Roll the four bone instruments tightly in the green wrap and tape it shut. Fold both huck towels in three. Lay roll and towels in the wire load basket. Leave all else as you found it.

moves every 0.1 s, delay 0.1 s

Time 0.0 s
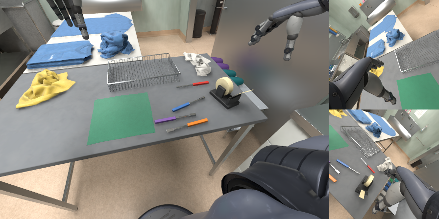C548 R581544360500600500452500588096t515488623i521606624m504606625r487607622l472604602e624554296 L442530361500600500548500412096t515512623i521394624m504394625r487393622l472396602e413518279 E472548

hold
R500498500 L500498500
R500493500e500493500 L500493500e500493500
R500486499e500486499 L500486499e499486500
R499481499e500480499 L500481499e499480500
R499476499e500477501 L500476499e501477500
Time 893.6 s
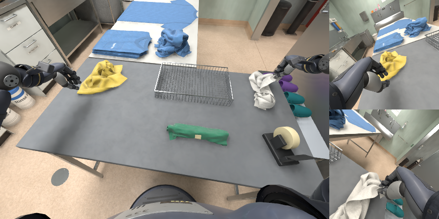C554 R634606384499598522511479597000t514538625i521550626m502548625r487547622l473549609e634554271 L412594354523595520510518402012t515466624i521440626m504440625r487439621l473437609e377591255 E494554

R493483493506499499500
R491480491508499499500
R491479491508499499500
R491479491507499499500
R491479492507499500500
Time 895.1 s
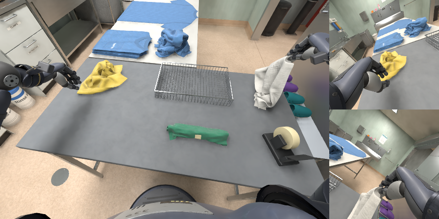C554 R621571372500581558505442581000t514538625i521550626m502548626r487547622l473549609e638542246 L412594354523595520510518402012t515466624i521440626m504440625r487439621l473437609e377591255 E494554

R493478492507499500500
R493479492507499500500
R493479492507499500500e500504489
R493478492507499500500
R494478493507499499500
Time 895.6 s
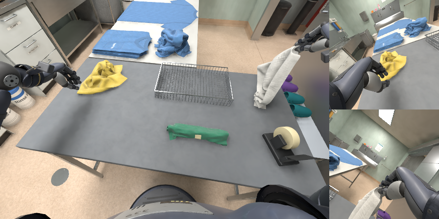C554 R617559368499573569504431573000t514538625i521550626m502548626r487547622l473549609e638542240 L412594354523595520510518402012t515466624i521440626m504440625r487439621l473437609e377591255 E494554

R494478493507499499500
R493477493507499500500
R494477493507499500500
R494478494507499500500
R495480494506498500500
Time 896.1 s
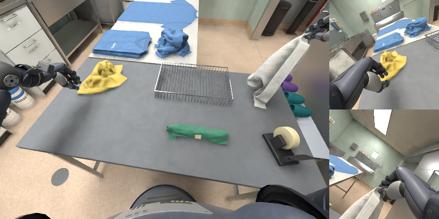C554 R614547365499564577502423564000t514538625i521550626m502549626r487547622l473549609e638543237 L412594354523595520510518402012t515466624i521440626m504440625r487439621l473437609e377591255 E494554

R495482495505498500500
R496485496504499500500
R498489497503500500500
R499495498502500500500
hold
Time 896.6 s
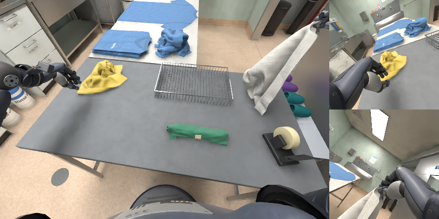C554 R612539363498558582501418558000t514538625i521550626m502549626r487547622l473549609e638544234 L412594354523595520510518402012t515466624i521440626m504440625r487439621l473437609e377591255 E494554

R500500500
hold
hold
hold
R500498500 L500498500
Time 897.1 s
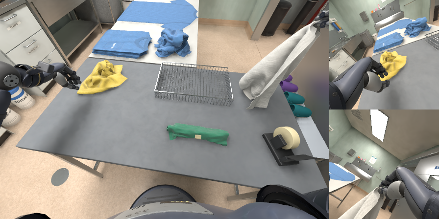C554 R612539363497558582501418558000t514538625i521550626m502549626r487547622l473549609e638544234 L412594354523595520510518402012t515466624i521440626m504440625r487439621l473437609e377591255 E494554

R500494500e500494501 L500493500e500494500
R500487500e500487500 L500487500e500486500
R500481500e500481500 L500481500e500481500
R500476499e500479500 L500477499e500479501
R500475500e500478500 L500475500e500478502
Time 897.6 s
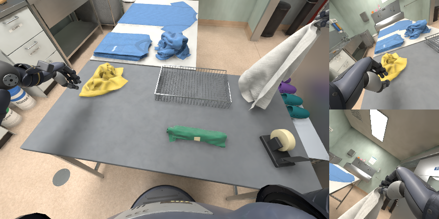C554 R612538363497558582501418558000t514538625i521550626m502549626r487547622l473549609e638544235 L412593354523595520510518402012t515466624i521440626m504440625r487439621l473437609e377591255 E494554

R500476500e500478500 L500476500e500478501
R500478500e500478500 L500479500e500478500
R500479500e500479500 L500480500e500479499
R500479500e500479500 L500480500e500479500
R500479500e500479500 L500479500e500479500
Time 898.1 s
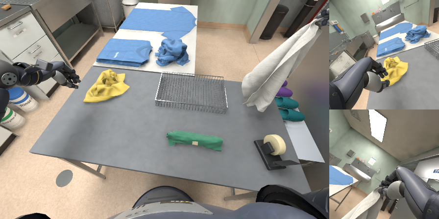C554 R612538363497558582501418558000t514538625i521550626m502549626r487547622l473549609e638545235 L412593354523595520510518402012t515466624i521440626m504440625r487439621l473437609e377592255 E494554

R500477500e500479500 L500478500e500478500
R500478499e500479500 L500478500e500478500
R500479499e500478499 L500479499e500479500
R500479500e500479500 L500479499e500480500
R500479500e500480500 L500480500e500480500
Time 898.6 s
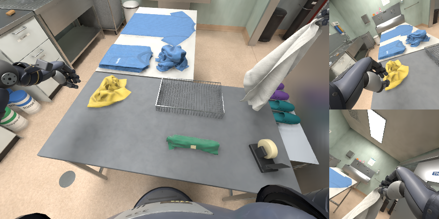C554 R612538363498558582501418558000t514538625i521550626m502549626r487547622l473549609e638544235 L412593354523595520510518402012t515466624i521440626m504440625r487439621l473437609e377591255 E494554

R500480500e500480500 L500480501e500480500
R500483500e500481500 L500482500e500481499
R500487500e500484499 L500487500e501483497
R500492499e500491499 L500493500e501490497
Re500498499
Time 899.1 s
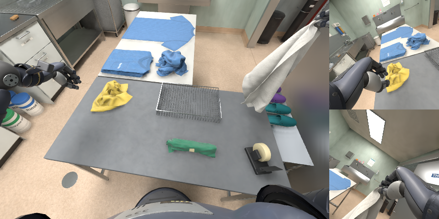C554 R612540363497558582501418558000t514538625i521550626m502549626r487547622l473549609e638545234 L412595354523595520510518402012t515466624i521440626m504440625r487439621l473437609e377592255 E494554

hold
R499500501
L499499500
hold
hold
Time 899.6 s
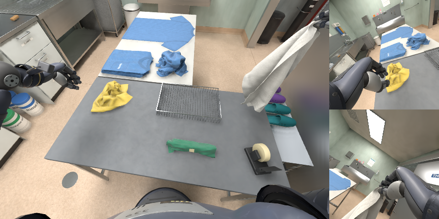C554 R612539363497558582501418558000t514538625i521550626m502549626r487547622l473549609e638545234 L412594354523595520510518402012t515466624i521440626m504440625r487439621l473437609e377591255 E494554

hold
hold
hold
hold
R499500500
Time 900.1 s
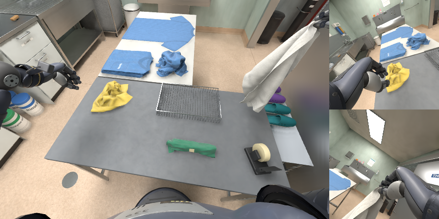C554 R612539363497558582501418558000t514538625i521550626m502549626r487547622l473549609e638545234 L412594354523595520510518402012t515466624i521440626m504440625r487439621l473437609e377591255 E494554

L501500500 B500500498
R499499501 L502500501 B500500497
R499499501 B500500496
R498500502500499500500 L502499501500501500500 B500500495
R497500503 L502500501 B500500494
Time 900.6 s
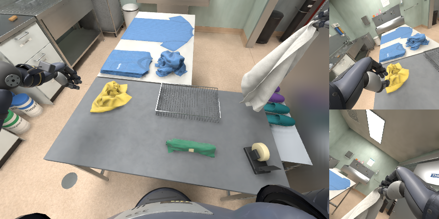C554 R611539364497558582500418558000t514538625i521550626m502549626r487547622l473549609e638545235 L413594354524595520510518402012t515466624i521440626m504440625r487439621l473437609e377592255 E494554

R496500503500499500500 L502500501 B500500494
R495500504500499500500 L502500501 B500500493
R494499505500499500500 L502500501 B500500492
R493499505500499500500 L502500501500501500500 B500500491
R493500505500498500500 L502500501 B500500490
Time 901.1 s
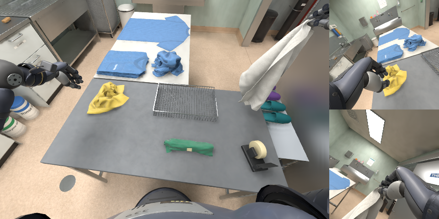C554 R608539366496558581499418558000t514538625i521550626m502549626r487547622l473549609e638545239 L414594355524595519509518402012t515466624i521440626m504440625r487439621l473437609e378592256 E494554

R491500506 L502500501 B500500489
R491499506500498500500 L502499502 B500500488
R490499507500498500500 L502499502 B500500488
R489500508500498500500 L502500501 B500500487
R487500509500497500500 L502500501500501500500 B500500486
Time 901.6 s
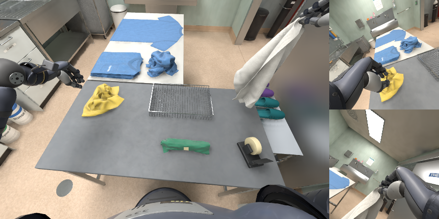C554 R603539370493558581497419558000t514538625i521550626m502549626r487547622l473549609e638545244 L415594356524595519509518402012t515466624i521440626m504440625r487439621l473437609e378592258 E494554

R486499509501497500500 B500500485
R486499509501497500500 L502500501 B500500484
R485500509500497500500 B500500484
R485500510500497500500 L501500501 B500500483
R483500510500497500500 L501500501 B500500482
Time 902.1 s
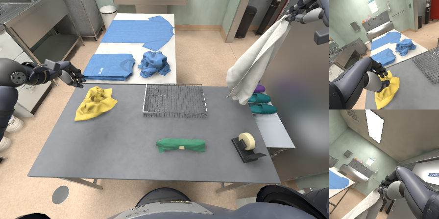C554 R594539375488557581494418557000t514538625i521550626m502549626r487547622l473549609e638546252 L416594356524595519508518402012t515466624i521440626m504440625r487439621l473437609e379592258 E494554

R482500510500497500500 L502500501 B500500481
R482500511500497500500 L502500501500501500500 B500500481
R481500511500496500500 B500500481
R480500511500496500500 B500500480
R479499511500496500500 L501499500 B500500479
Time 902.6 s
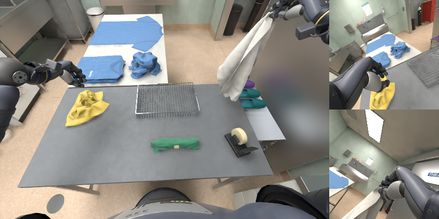C554 R584539381483558580490418557000t514538625i521550626m502549626r487547622l473549609e637547262 L417594357524595519507518402012t515466624i521440626m504440625r487439621l473437609e379592259 E494554

R478499511500496500500 L502499501 B500500478
R478500511500496500500 B500500478
R477500511500496500500 B500500478
R476499511500496501500 B500500478
R475499510500496501500 L501500500 B500500477
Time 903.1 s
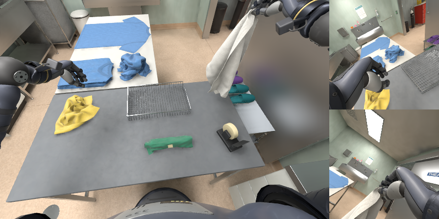C554 R571539387476558578486418556000t514538625i521550626m502549626r487547622l473549609e634548273 L417594357524595519507518402012t515466624i521440626m504440625r487439621l473437609e379592260 E494554

R475500510501495500500 L501500501 B500500476
R475500510501495500500 L502500501500501500500 B500500476
R474500510500496500500 B500500476
R473499509500496500500 B500500476
R471499509500495500500e490497521 L500500500 B500500475
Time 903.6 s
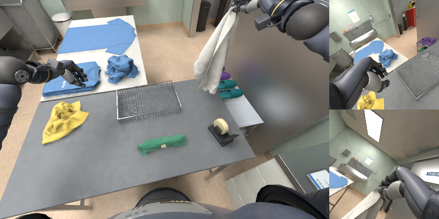C554 R557539392470558576481418554000t514538625i521550626m502549626r487547622l473549609e629549284 L418594358524595519506518402012t515466624i521440626m504440625r487439621l473437609e380593260 E494554

R471499508500495500500 B500500475
R472499508500495500500 B500500475
R472500508500495500500 L501500500 B500500475
R471500508500495500500 B500500475
R470500506500495500500 B500500475
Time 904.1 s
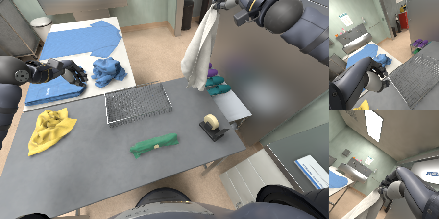C554 R541539397463558573476418553000t514538625i521550626m502549626r487547622l473549609e622548295 L418594358524595519506518402012t515466624i521440626m504440625r487439621l473437609e380593260 E494554

R470500506500495500500 B500500475
R470499505501495500500 L500499500 B500500474
R470499505501495500500 B500500474
R470500504500495500500 B500500475
R470500504500495501500 B500500475
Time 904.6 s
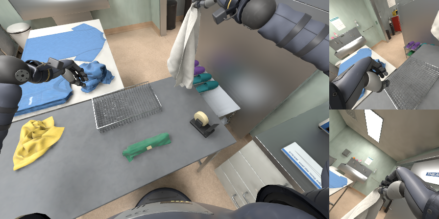C554 R524539400456558569471418550000t514538625i521550626m502549626r487547622l473549609e613549305 L418594358524595519506518402012t515466624i521440626m504440625r487439621l473437609e380593261 E494554

R469500503500495501500e483496516 B500500475
R469500503500495500500e483494515 B500500475
R470499502500495500500e483497514 L499500499 B500500476
R470500501500495500500e482500514 B500500476
R471499501500495500500 B500500476
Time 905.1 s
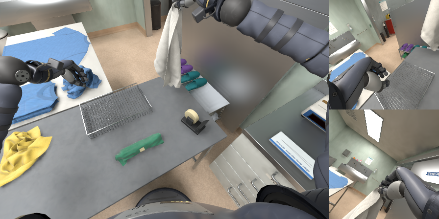C554 R507539401449558564467418547000t514538625i521550626m502549626r487547622l473549609e604547313 L418594358524595519506518402012t515466624i521440626m504440625r487439621l473437609e380593260 E494554

R471499501500495500500 B500500476
R472499500500496500500 B500500476
R472500499500496500500 L499500499 B500500477
R471500498500495500500 B500500478
R471500498500495500500 L499500499 B500500478
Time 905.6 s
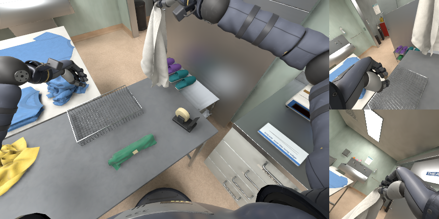C554 R491539401444558559462418544000t514538625i521550626m502549626r487547622l473549609e594546319 L418594357524595519506518402012t515466624i521440626m504440625r487439621l473437609e380592260 E494554

R472500498500496500500 L499500499 B500500478
R474500498500496500500 B500500479
R475499497500495500500 L499499499500499500500 B500500479
R475499497501496501500 B500500480
R475499496501496501500 L499500499 B500500480
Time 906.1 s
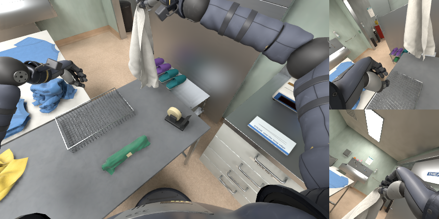C554 R477539399439557555459418540000t514538625i521550626m502549626r487547622l473549609e584546324 L417594357524595519507518402012t515466624i521440626m504440625r487439621l473437609e379592260 E494554

R475500496500496500500 L499500499 B500500481
R477500496500496500500 L498500499 B500500482
R477500495500496500500 L498500499 B500500483
R478500495500496500500 L498500499 B500500483
R480499496500497500500 L499499499 B500500484
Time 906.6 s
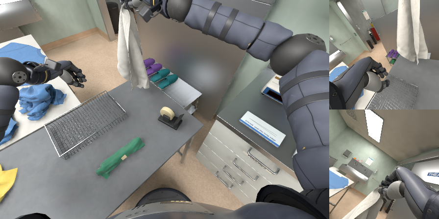C554 R465539397436558550456418537000t514538625i521550626m502549626r487547622l473549609e576545326 L416594357524595519507518402012t515466624i521440626m504440625r487439621l473437609e379592258 E494554

R481500495500497500500 L499499499500499500500 B500500485
R481500495500497500500 L499500498 B500500485
R482500495500497500500 B500500486
R483499495500497500500 L499500499 B500500487
R484499496500497500500 L498500499 B500500488
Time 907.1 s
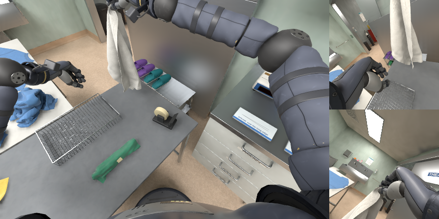C554 R453539394433558546454418535000t514538625i521550626m502549626r487547622l473549609e567543328 L416594356524595519508518402012t515466624i521440626m504440625r487439621l473437609e379592258 E494554

R484499496500497500500 L498500498 B500500488
R486500495500498500500 L498500498500499500500 B500500489
R487500495500498500500 B500500490
R488500496500498500500 L499499499 B500500492
R488499496500498500500 L498499498 B500500492
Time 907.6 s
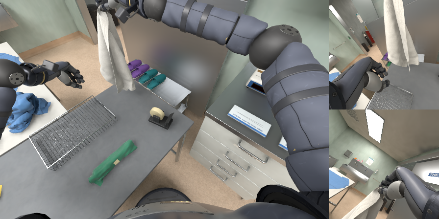C554 R445539392431558543452418532000t514538625i521550626m502549626r487547622l473549609e561541328 L415594356524595519509518402012t515466624i521440626m504440625r487439621l473437609e378592257 E494554

R490500497500498501500 L497500498 B500500493
R491500496 B500500494
R492500497500499500500 L499500499500499500500 B500500495
R493499497500499500500 L498500498 B500500496
R495499498500499500500 B500500496
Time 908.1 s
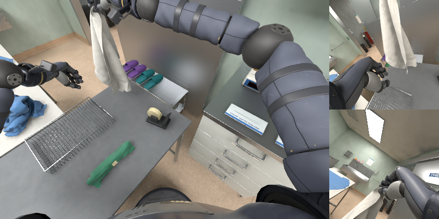C554 R440539390429558541452418531000t514538625i521550626m502549626r487547622l473549609e557541328 L413594355523595520510518402012t515466624i521440626m504440625r487439621l473437609e378592256 E494554

R495500498500499500500 L498500498
R496499498500499500500
R497500498 L498499499500499500500
R498500499 L498499499
R498500499 L498500498
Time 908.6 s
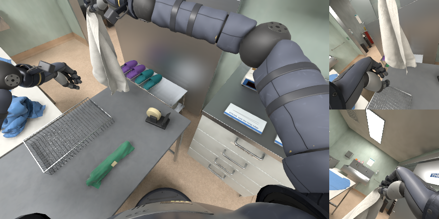C554 R438539389429558540451418531000t514538625i521550626m502549626r487547622l473549609e556540328 L412594354523595520510518402012t515466624i521440626m504440625r487439621l473437609e377591255 E494554

hold
hold
hold
hold
hold
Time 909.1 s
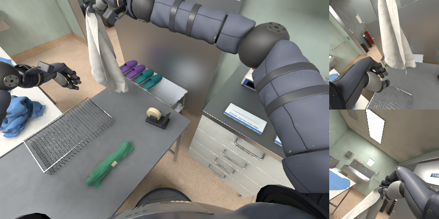C554 R438539389429558540451418531000t514538625i521550626m502549626r487547622l473549609e555540328 L412594354523595520510518402012t515466624i521440626m504440625r487439621l473437609e377591255 E494554

hold
hold
hold
hold
hold
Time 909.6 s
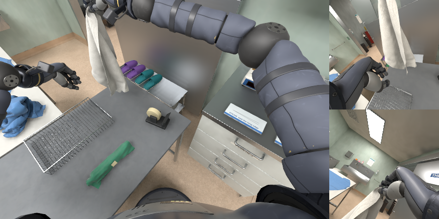C554 R438539389429558540451418531000t514538625i521550626m502549626r487547622l473549609e555540328 L412594354523595520510518402012t515466624i521440626m504440625r487439621l473437609e377591255 E494554

hold
hold
hold
hold
hold
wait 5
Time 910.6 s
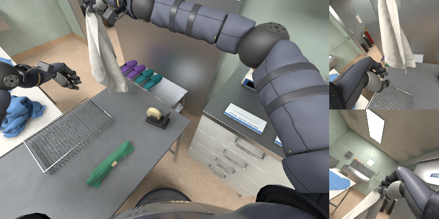C554 R438539389429558540451418531000t514538625i521550626m502549626r487547622l473549609e555540328 L412594354523595520510518402012t515466624i521440626m504440625r487439621l473437609e377591255 E494554

hold
hold
hold
hold
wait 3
B496500500
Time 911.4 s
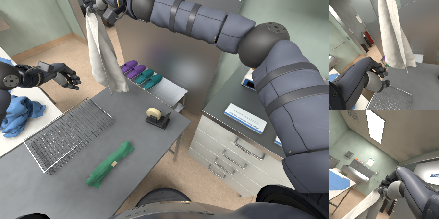C554 R438539389429558540451418531000t514538625i521550626m502549626r487547622l473549609e555540328 L412594354523595520510518402012t515466624i521440626m504440625r487439621l473437609e377591255 E494554

B488500500
B477500499
B467500499
B457500499
B449500499
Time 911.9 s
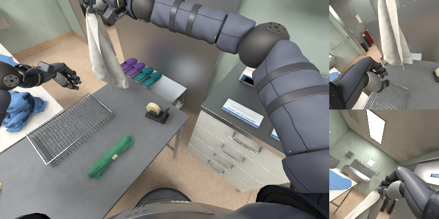C554 R438540389429558540451418531000t514538625i521550626m502549626r487547622l473549609e555540327 L412595354523595519510517402012t515466624i521440626m504440625r487439621l473437609e377591254 E494554

B442500499
B437500498
B434500498
B434500498
B434500499
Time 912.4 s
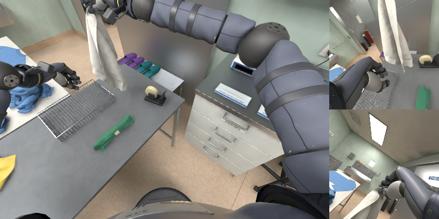C554 R438539389429558540451418531000t514538625i521550626m502549626r487547622l473549609e555540328 L412594354523595520510518402012t515466624i521440626m504440625r487439621l473437609e377591255 E494554

B436500499
B441500498
B447500498
B455500499
B464500499
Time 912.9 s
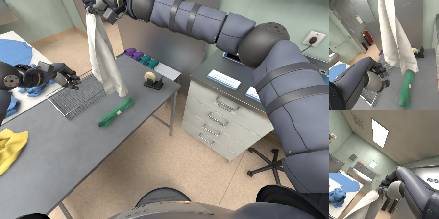C554 R438539389429557540451418530000t514538625i521550626m502549626r487547622l473549609e555540329 L412594354523595520510518402012t515466624i521440626m504440625r487439621l473437609e377591256 E494554

B474500499
B484500500
B494500502
B501500508
B505500519
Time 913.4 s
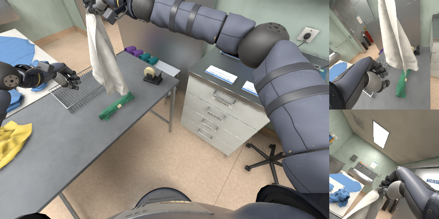C554 R438539389429557540451418531000t514538625i521550626m502549626r487547622l473549609e555540329 L412594354523595520510518402012t515466624i521440626m504440625r487439621l473437609e377591255 E494554

R498501501 L499501501 B507500532
B509500543
L497500497 B512501552
B514501560
R499500501 B515501566
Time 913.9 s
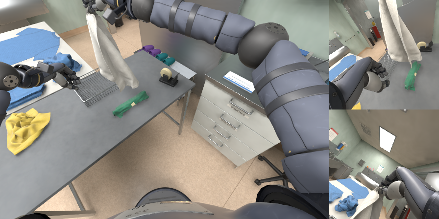C554 R438539389429558540451418531000t514538625i521550626m502549626r487547622l473549609e555540329 L412594354523595520510518402012t515466624i521440626m504440625r487439621l473437609e377591255 E494554

R499500501 L500500501 B516501572
B517501576
B517501578
B517502578
L499500499 B517502577
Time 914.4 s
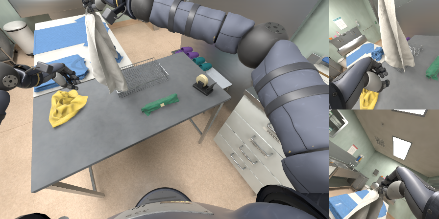C554 R437539389429558540451418531000t514538625i521550626m502549626r487547622l473549609e555540328 L412594354523595520510518402012t515466624i521440626m504440625r487439621l473437609e377591254 E494554

B516501573
B515501567
B514501561
L502499499 B512501553
B509501543
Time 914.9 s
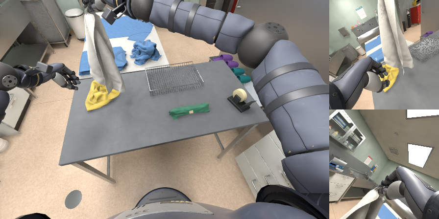C554 R437539389429558540451418531000t514539625i521550626m502549626r487547622l473549609e555540328 L412594353524595520510518402012t515466624i521440626m504440625r487439621l473437609e377591254 E494554

R502500499 L502499500 B507501533
R503499499 L502499500 B505501521
B502501509
R504499501 L503499501
L502499500
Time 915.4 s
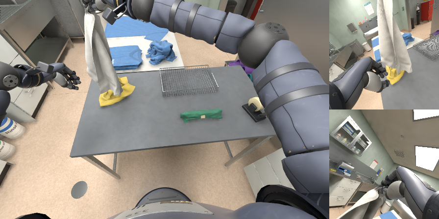C554 R438539389429558540451418531000t514539625i521550626m502549626r487547622l473549609e555540328 L412594354524595520510518402012t515466624i521440626m504440625r487439621l473437609e377591254 E494554

R501499499
hold
hold
L500500500
hold
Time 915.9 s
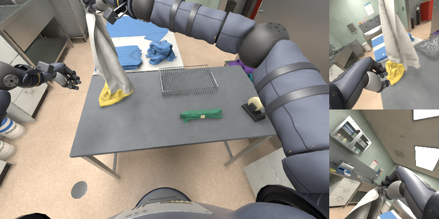C554 R438539389429558540451418531000t514539625i521550626m502549626r487547622l473549609e556540328 L412594354523595520510518402012t515466624i521440626m504440625r487439621l473437609e377591254 E494554

hold
B500500500
hold
hold
hold
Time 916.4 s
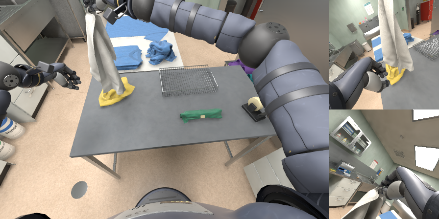C554 R438539389429558540451418531000t514539625i521550626m502549626r487547622l473549609e555540328 L412594354523595520510518402012t515466624i521440626m504440625r487439621l473437609e377591255 E494554

hold
hold
hold
hold
hold
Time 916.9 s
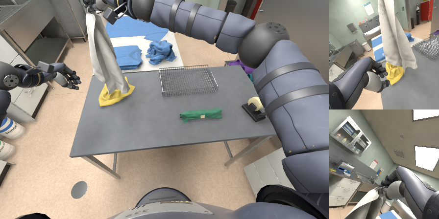C554 R438539389429558540451418531000t514539625i521550626m502549626r487547622l473549609e555540328 L412594354523595520510518402012t515466624i521440626m504440625r487439621l473437609e377591255 E494554

hold
hold
hold
hold
hold
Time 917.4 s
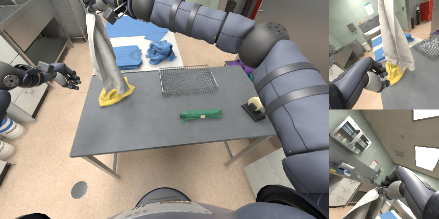C554 R438539389429558540451418531000t514539625i521550626m502549626r487547622l473549609e555540328 L412594354523595520510518402012t515466624i521440626m504440625r487439621l473437609e377591255 E494554

hold
hold
hold
hold
hold
